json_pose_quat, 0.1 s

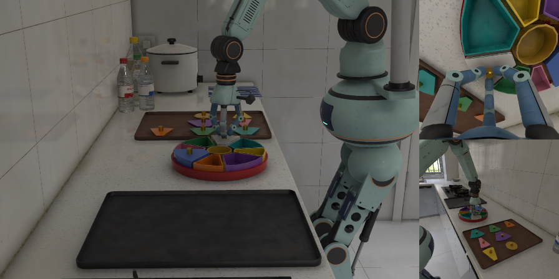R 449 228 68, 2 0 -100, 93 36 2, 16, tips 0 -15 146, 13 8 147, -15 9 146. Base. Camera 495 1697 514, 0 -95 -30, -100 0 -1
{"arm": {"position": [0.449, 0.228, 0.068], "rotation": [0.008, 0.567, 0.824, 0.008], "gripper": 0.016, "thumb": [0.000, -0.015, 0.146], "index": [0.013, 0.008, 0.147], "middle": [-0.015, 0.009, 0.146]}, "base": [0.000, 0.000, 0.000]}

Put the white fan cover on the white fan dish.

{"arm": {"position": [0.450, 0.222, 0.086], "rotation": [0.008, 0.567, 0.824, 0.009], "gripper": 0.033, "thumb": [0.000, -0.022, 0.146], "index": [0.021, 0.012, 0.146], "middle": [-0.022, 0.013, 0.146]}}
